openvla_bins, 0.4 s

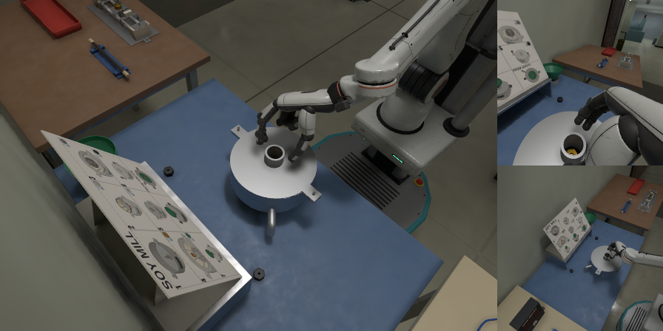R 78 -52 878, -31 79 53, -79 -53 31, 73, tips 21 19 176, 34 113 178, 9 114 178, -14 55 91, -30 56 83. Base. Camera 888, 4 -56 -83

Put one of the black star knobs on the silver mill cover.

128 120 116 128 128 128 138 128 128 128 128 128 128 128 128 128 128 130 131 128 127 129 128 128 128
